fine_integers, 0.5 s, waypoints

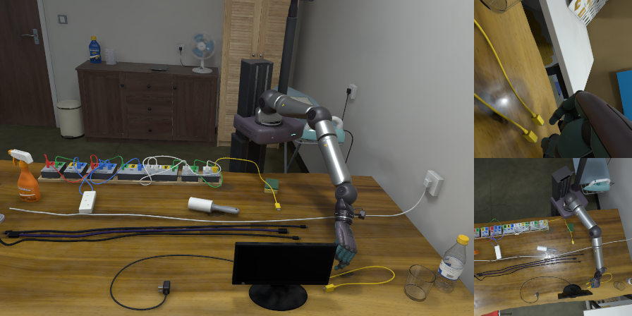R 802 -208 830, -8 -47 -88, 99 -15 -1, 12, tips 15 27 124, 15 66 125, 6 43 75, -10 40 66, -22 39 60. Base. Camera 1424 -1006 1647, -77 47 -43, 49 87 7
80240,-20775,83006,20974,18102,-5404,1232,1510,2712,12424,1535,6583,12540,609,4304,7453,-980,3972,6611,-2153,3947,5966,0,0,0

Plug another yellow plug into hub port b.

79889,-22653,78941,21014,18116,-5280,1214,1517,2684,12430,1518,6598,12542,564,4328,7390,-984,3964,6607,-2126,3930,5942,-17,-6,-1
